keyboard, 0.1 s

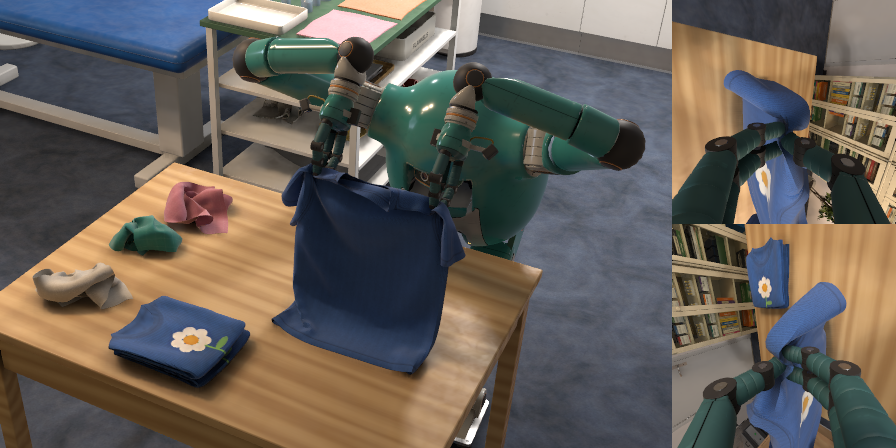R -10 911 1578, -28 77 -57, 35 63 69, 0, tips 0 -6 143, 12 6 145, -12 7 145. L 205 912 1472, -29 77 -56, -36 -63 -69, 0, tips 0 5 142, 12 -7 144, -12 -7 145. Base. Camera 1978, 1 55 84, 100 -2 0

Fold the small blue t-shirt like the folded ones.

R> d5 f12 w11 i2 l1 L> d6 f12 w12 i2 l1
